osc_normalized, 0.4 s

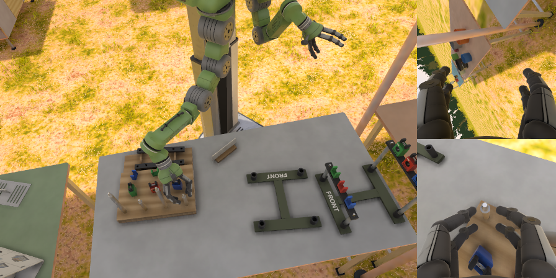R 295 -711 89, 58 -16 -80, -26 -97 0, 34, tips 18 -25 146, 18 25 146, -18 25 146, -18 -25 146. L 406 194 283, 73 26 -63, -66 3 -75, 126, tips 18 74 147, 18 -74 147, -18 -74 147, -18 74 147. Base. Camera 747 -938 1139, -43 39 -81, 76 65 -9

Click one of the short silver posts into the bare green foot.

[-0.003, 0.004, -0.007, 0.000, 0.000, 0.000, 0.54, 0.000, 0.033, -0.004, 0.000, -0.031, -0.003, 0.000, -0.031, -0.003, 0.000, 0.031, -0.003, 0.000, 0.000, 0.000, 0.000, 0.000, 0.000, -1.00, 0.000, 0.000, 0.000, 0.000, 0.000, 0.000, 0.000, 0.000, 0.000, 0.000, 0.000, 0.000, 0.000, 0.000, 0.000]
